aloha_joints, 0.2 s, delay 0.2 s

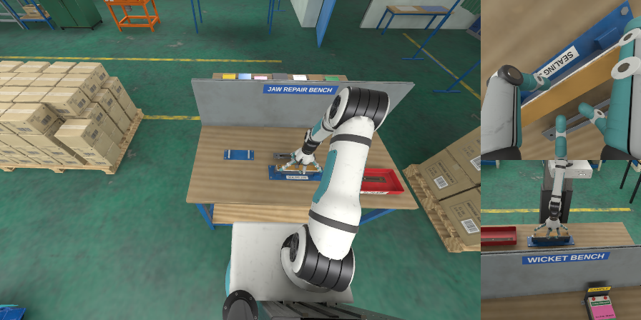R joints 16 52 100 0 29 -15, 566 -145 75, -1 0 -100, 100 -1 -1, 59, tips 0 -37 139, 113 -36 129, 22 30 139, -22 30 139, -113 -37 129. Torso joints 869. Base. Camera 15 188 944, 56 1 -83, 3 -100 0
[0.280, 0.901, 1.745, -0.004, 0.507, -0.269, 0.37, 0.000, -0.037, 0.139, 0.113, -0.036, 0.129, 0.022, 0.030, 0.139, -0.022, 0.030, 0.139, -0.113, -0.037, 0.129, 0.869, 0.000, 0.000, 0.000]

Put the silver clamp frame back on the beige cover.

[0.266, 0.858, 1.666, -0.003, 0.629, -0.256, 0.37, 0.000, -0.038, 0.139, 0.113, -0.036, 0.129, 0.022, 0.031, 0.139, -0.022, 0.031, 0.139, -0.113, -0.037, 0.129, 0.869, 0.000, 0.000, 0.000]
